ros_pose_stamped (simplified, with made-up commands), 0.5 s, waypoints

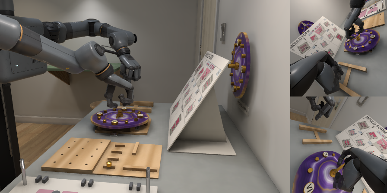R 532 -76 60, 0 -1 -100, 79 61 -1, 11, tips 17 27 107, 26 66 109, 6 44 75, -13 41 66. L 507 156 101, -1 0 -100, -80 60 0, 0, tips 23 -44 81, 24 -48 124, 6 -44 75, -13 -40 67. Base. Camera 765 -876 313, -17 95 -25, 98 18 0
right_pose: {position: {x: 0.5318, y: -0.0758, z: 0.0604}, orientation: {x: 0.441, y: 0.898, z: -0.005, w: 0.003}}
right_gripper: {position: 0.0113}
right_thumb: {thumb_x: 0.0168, thumb_y: 0.0269, thumb_z: 0.1074}
right_index: {index_x: 0.0257, index_y: 0.0656, index_z: 0.1088}
right_middle: {middle_x: 0.0056, middle_y: 0.0437, middle_z: 0.0746}
right_ring: {ring_x: -0.0132, ring_y: 0.0407, ring_z: 0.0663}
left_pose: {position: {x: 0.5072, y: 0.1562, z: 0.1006}, orientation: {x: 0.447, y: -0.895, z: -0.001, w: 0.002}}
left_gripper: {position: 0.0000}
left_thumb: {thumb_x: 0.0232, thumb_y: -0.0438, thumb_z: 0.0808}
left_index: {index_x: 0.0235, index_y: -0.0476, index_z: 0.1240}
left_middle: {middle_x: 0.0056, middle_y: -0.0438, middle_z: 0.0753}
left_ring: {ring_x: -0.0131, ring_y: -0.0401, ring_z: 0.0671}
base: {forward: 0.0000, left: 0.0000, turn_left: 0.000}

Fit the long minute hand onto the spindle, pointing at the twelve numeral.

right_pose: {position: {x: 0.5329, y: -0.0762, z: 0.0538}, orientation: {x: 0.321, y: 0.947, z: -0.004, w: 0.003}}
right_gripper: {position: 0.0109}
right_thumb: {thumb_x: 0.0168, thumb_y: 0.0268, thumb_z: 0.1074}
right_index: {index_x: 0.0255, index_y: 0.0649, index_z: 0.1087}
right_middle: {middle_x: 0.0056, middle_y: 0.0437, middle_z: 0.0747}
right_ring: {ring_x: -0.0132, ring_y: 0.0406, ring_z: 0.0664}
left_pose: {position: {x: 0.5072, y: 0.1563, z: 0.1006}, orientation: {x: 0.447, y: -0.895, z: -0.001, w: 0.002}}
left_thumb: {thumb_x: 0.0232, thumb_y: -0.0441, thumb_z: 0.0808}
left_index: {index_x: 0.0235, index_y: -0.0461, index_z: 0.1238}
left_middle: {middle_x: 0.0056, middle_y: -0.0438, middle_z: 0.0752}
left_ring: {ring_x: -0.0130, ring_y: -0.0401, ring_z: 0.0673}
